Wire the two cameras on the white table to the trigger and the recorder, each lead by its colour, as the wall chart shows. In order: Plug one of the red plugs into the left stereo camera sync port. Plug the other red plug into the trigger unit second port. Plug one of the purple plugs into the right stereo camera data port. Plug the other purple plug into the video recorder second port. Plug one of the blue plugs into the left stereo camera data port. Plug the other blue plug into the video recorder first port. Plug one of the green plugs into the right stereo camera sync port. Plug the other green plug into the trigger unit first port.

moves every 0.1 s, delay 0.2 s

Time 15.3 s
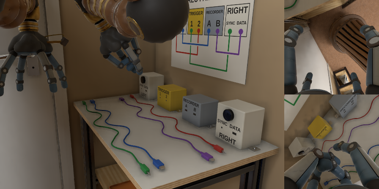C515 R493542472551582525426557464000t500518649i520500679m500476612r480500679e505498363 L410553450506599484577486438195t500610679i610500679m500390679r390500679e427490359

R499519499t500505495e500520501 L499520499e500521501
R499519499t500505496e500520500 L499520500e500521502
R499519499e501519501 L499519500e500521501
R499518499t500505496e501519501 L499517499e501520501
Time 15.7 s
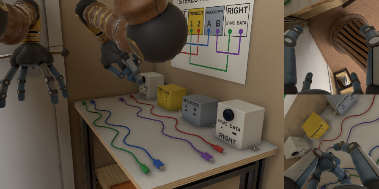C515 R493551472551582525426557464000t500518650i520500679m500476612r480500679e505507363 L410562449506599484577486438195t500610679i610500679m500390679r390500679e427499359

R499514499t500505496e501519502 L499514499e501520501
R500509500t500505495e501514502 L500509499e501516502
Rt500505493 L499504500
R499500499
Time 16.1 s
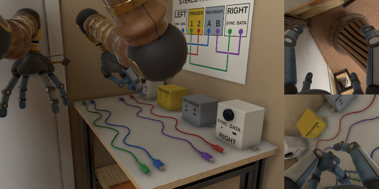C515 R493557472551582525426557464000t500518652i520500679m500477612r480500679e506515363 L410568449506599485577486438195t500610679i610500679m500390679r390500679e427507359

Rt500505493 L499500499
hold
Rt500505494
R500500500
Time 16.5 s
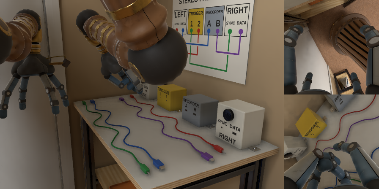C515 R493557472551582525426557464000t500518649i520500679m500476612r480500679e506515363 L410568449506599484577486438195t500610679i610500679m500390679r390500679e427507359

R499500502500498500500t500505495
R499501505500496500500
R498502509500493500500t500505496
R497503514500490500500t500505496
R497504519500487500500t500505496
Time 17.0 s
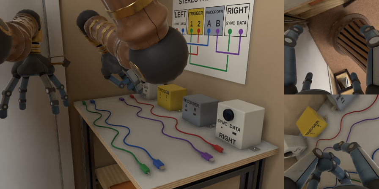C515 R493558474550582527428557461000t500518650i520500679m500476612r480500679e507514364 L410568449506599484577486438195t500610679i610500679m500390679r390500679e427507359

R497504522501484500500
R497503524501483500500t500505493
R496501524501482500500
R496500524501482501500
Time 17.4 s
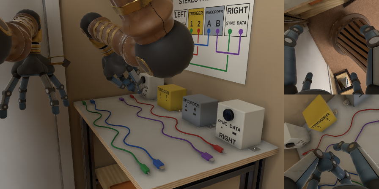C515 R492560483544582537438557447000t500518652i520500679m500477612r480500679e511510366 L410568449506599484577486438195t500610679i610500679m500390679r390500679e427507359

R497500524500483501500t500505493
R497500524500483500500t500505494
R497500524501482501500
R497501524501482501500
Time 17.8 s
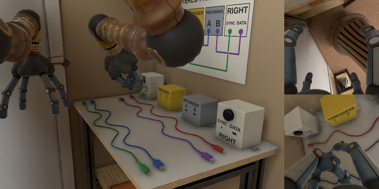C515 R490560494533582546453557432000t500518649i520500679m500476612r480500679e515505370 L410568449506599484577486438195t500610679i610500679m500390679r390500679e427507359

R497503524501482501500t500505496
R497506524501483501500
R497509524501483500500t500505496
R497511522500484500500t500505496
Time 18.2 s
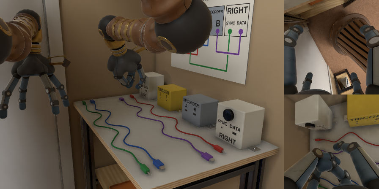C515 R489562505520582553472557423000t500518650i520500679m500476612r480500679e519499375 L410568449506599484577486438195t500610679i610500679m500390679r390500679e427507359

R498511519500486501500t500505495
R498509514501489501500t500505493
R499506508501493501500
R499503503t500505493
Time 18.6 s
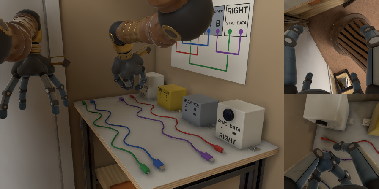C515 R487567515508582556490557418000t500518651i520500679m500477612r480500679e520494380 L410568449506599484577486438195t500610679i610500679m500390679r390500679e427507359

R500501501501499500500
hold
hold
R499501501t500505495
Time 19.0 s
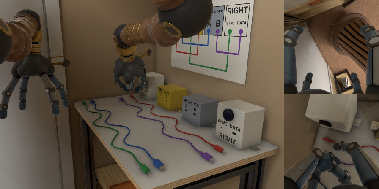C515 R487568517505582557493557418000t500518649i520500679m500476612r480500679e520494380 L410568449506599484577486438195t500610679i610500679m500390679r390500679e427507359

R498503505500501500500t500505496
R498505511500502500500
R498508516500502500500t500505496
R498510520500503500500t500505496
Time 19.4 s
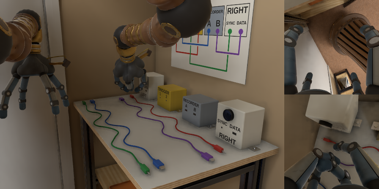C515 R487570519505582557492557418000t500518651i520500679m500476612r480500679e518494383 L410568449506599484577486438195t500610679i610500679m500390679r390500679e427507359

R498511522500503500500t500505495
R498511519501503500500t500505493
R498511514
R499510508t500505493
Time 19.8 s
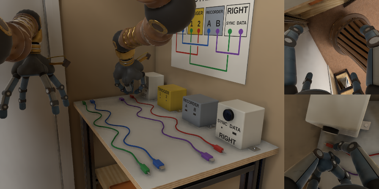C515 R486574528507582556489557418000t500518651i520500679m500477612r480500679e510491392 L410568449506599484577486438195t500610679i610500679m500390679r390500679e427507359

R500507504500501499500
R500505501t500505494
R499503500t500505495
hold
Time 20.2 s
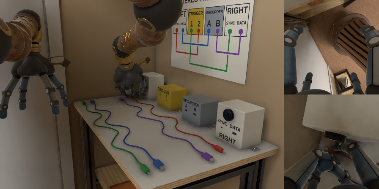C515 R486579532509582556488557419000t500518649i520500679m500476612r480500679e506491396 L410568449506599484577486438195t500610679i610500679m500390679r390500679e427507359

Rt500505495
Rt500505496r499501501
Ri501502500r499502501
Rt500505497i494501500r506501500
Rt500505495i487501493r513501493
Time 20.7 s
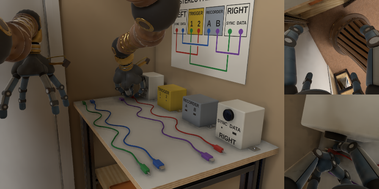C515 R486579532509582556488557419000t500518651i520499679m500476611r481500679e506491396 L410568449506599484577486438195t500610679i610500679m500390679r390500679e427507359

Rt500505493r512501493
Rt500505494i493502495r507501495
Rt500505494
Rt500505493i495501497r505501497
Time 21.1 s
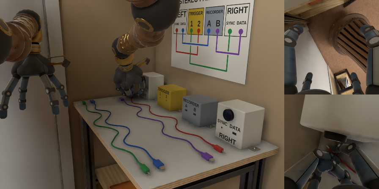C515 R486580532509582556488557419000t500518650i514501676m500477612r486500676e506491396 L410568450506599484577486438195t500610679i610500679m500390679r390500679e427507359

Rt500505493r505500497
Rt500505494
Rt500505495
Rt500505496
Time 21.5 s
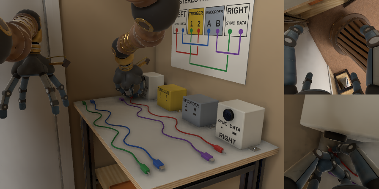C515 R486579532509582556488557419000t500518649i514501676m500476611r486500677e506491396 L410568449506599484577486438195t500610679i610500679m500390679r390500679e427507359

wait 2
R500497499
R500493499
R499488499500501500500
R499485499500502500500
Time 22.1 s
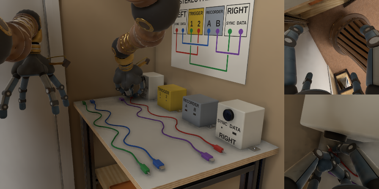C515 R486579532509582556488557419000t500518651i514502676m500477612r486500677e507491395 L410568449506599484577486438195t500610679i610500679m500390679r390500679e427507359

R498483499501505501500
R497484498501508501500
R496488498501512501500
R495491498501514501500
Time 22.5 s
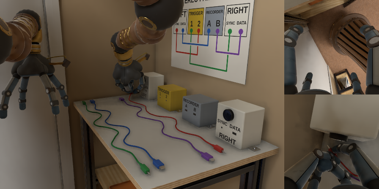C515 R486573531511582557483558420000t500518651i514502676m500476612r486500677e508491395 L410568449506599484577486438195t500610679i610500679m500390679r390500679e427507359

R493494497501516501500
R494496497501517501500
R495496498501517501500
R495497498501516501500
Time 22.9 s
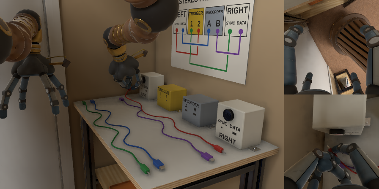C515 R484569530521581554465558427000t500518651i514502676m500476611r486500677e503492397 L410568449506599484577486438195t500610679i610500679m500390679r390500679e427507359

R494498497501516501500
R495498497501517501500
R495498497501517500500
R494499497501516500500
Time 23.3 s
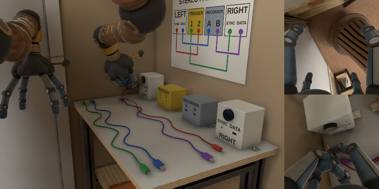C515 R482569530532581549446558439000t500518651i514502676m500476612r486500677e496493400 L410568449506599484577486438195t500610679i610500679m500390679r390500679e427507359

R494500497501516501500
R495500498501516501500
R496501498501515501500
R496500498501512501500
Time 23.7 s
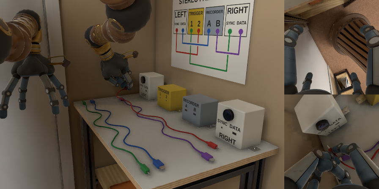C515 R481569529542581540432558455000t500518650i514502676m500476612r486500677e487491405 L410568449506599484577486438195t500610679i610500679m500390679r390500679e427507359

R497500498501509500500
R499500498500506500500
hold
hold
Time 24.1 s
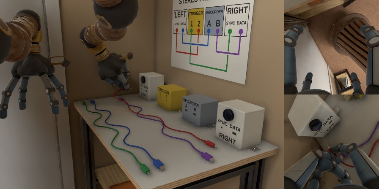C515 R479570528547581534425557468000t500518651i514502676m500476611r486500677e481489409 L410568450506599484577486438195t500610679i610500679m500390679r390500679e427507359

hold
hold
hold
R500498498
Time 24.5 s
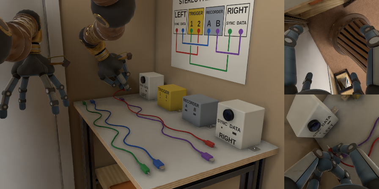C515 R479570528547582533424557468000t500518650i514502676m500477612r486500677e481489409 L410568450506599484577486438195t500610679i610500679m500390679r390500679e427507359

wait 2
R500499499
hold
R501499499
R502499500
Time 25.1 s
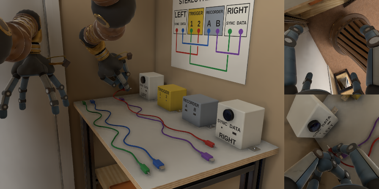C515 R479570528547582533424557468000t500518651i514502676m500476611r486500677e481489409 L410568450506599484577486438195t500610679i610500679m500390679r390500679e427507359

R505500501501501501500
R509500503501502501500
R513501504501503502500
R515501506501503502500
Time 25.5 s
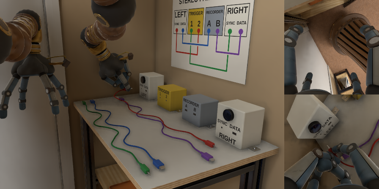C515 R482570529547582533423557470000t500518651i514502676m500476611r486500677e481489409 L410568450506599484577486438195t500610679i610500679m500390679r390500679e427507359

R516501506501503502500
R514499506501502502500
R512499505501502501500
R509499503
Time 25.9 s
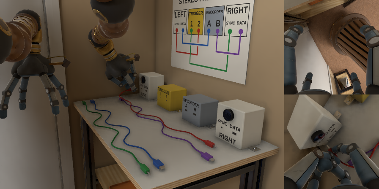C515 R488571532546583532420554473000t500518650i514502676m500476612r486500677e481486412 L410568450506599484577486438195t500610679i610500679m500390679r390500679e427507359

R506499502
R506499501
R505498501
R505498501
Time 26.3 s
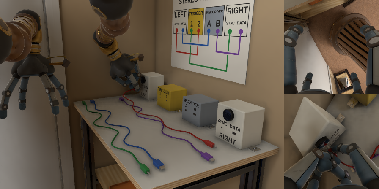C515 R491571534546583531420554475000t500518651i514502676m500476611r486500676e480484413 L410568450506599484577486438195t500610679i610500679m500390679r390500679e427507359

R505499501
R504499500
hold
hold
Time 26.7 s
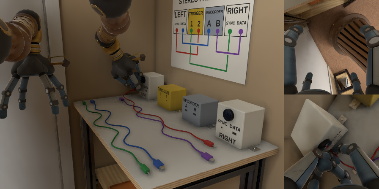C515 R493571535546583532420554475000t500518651i514503676m500476611r486501676e479483414 L410568449506599484577486438195t500610679i610500679m500390679r390500679e427507359

hold
Rt500505493i506500500r494500500
hold
R502499499i506500500r494500500
Ri506499500r494500500
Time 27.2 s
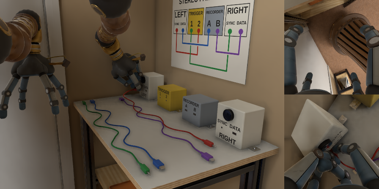C515 R493571535546583532420554475000t500519649i516503675m500476611r484501676e479483414 L410568450506599484577486438195t500610679i610500679m500390679r390500679e427507359

Ri504498501r498499501
Rt500504496i500498502r501499502
R502500498i497498501r503499501
Rt500504496i496499500r502499501
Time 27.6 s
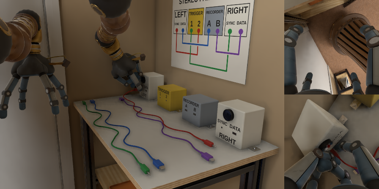C515 R493571535547583532420555475000t500519649i522501676m500476611r479501677e479483414 L410568450506599484577486438195t500610679i610500679m500390679r390500679e427507359

Rt500504496i499499501r500499501
Rt500504497
Rt500505496i501500502r500500501
Rt500506492i500500501
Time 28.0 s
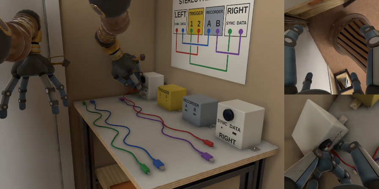C515 R493571535547582532420555475000t500518650i520500678m500476611r480500678e479483414 L410568450506599484577486438195t500610679i610500679m500390679r390500679e427507359

Rt500507492
R500500497t500507491
R498500496499499500500t500505493
R495500495499498499500t500505493
R492500494500497499500t500504495
R490500493500497499500t500504496
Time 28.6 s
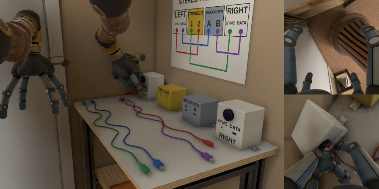C515 R493571534547583531421555473000t500519648i520500679m500476611r480500679e479484413 L410568450506599484577486438195t500610679i610500679m500390679r390500679e427507359

R490500493500497499500
R491501494500498499500t500505496
R494502495499498499500t500505496
R496501497t500505497
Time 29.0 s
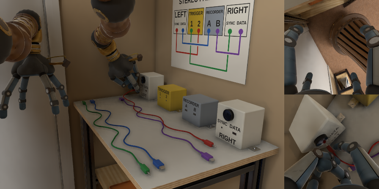C515 R489572532547582534423556470000t500518650i520500679m500475611r480500679e481487411 L410568449506599484577486438195t500610679i610500679m500390679r390500679e427507359

R498501498500500499500t500505495
Rt500505493
Rt500505494
Rt500505493
